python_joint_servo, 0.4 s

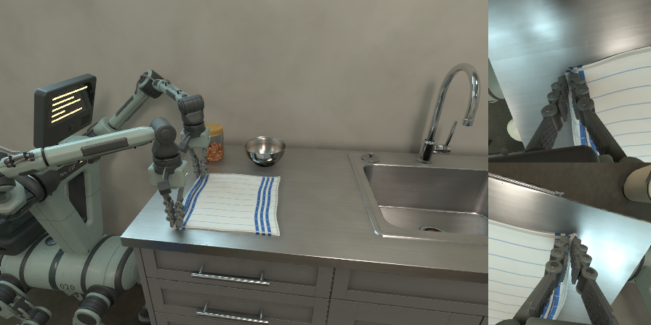R joints 134 36 -122 81 -56 93 -57, 578 -223 932, 0 0 -100, -100 -4 0, 4. L joints 134 9 -121 72 132 -93 142, 567 39 933, 0 13 -99, 100 4 0, 5. Torso joints 188. Camera 862 -822 1406, -15 89 -44, 99 16 -2
right.servo_j([2.347, 0.631, -2.127, 1.412, -0.974, 1.632, -0.989])
right.gripper.move(0.004)
left.servo_j([2.332, 0.165, -2.108, 1.264, 2.307, -1.620, 2.475])
left.gripper.move(0.005)
torso.move(0.188)

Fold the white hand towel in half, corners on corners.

right.servo_j([2.345, 0.624, -2.123, 1.395, -0.973, 1.640, -0.995])
right.gripper.move(0.000)
left.servo_j([2.330, 0.160, -2.105, 1.245, 2.306, -1.634, 2.466])
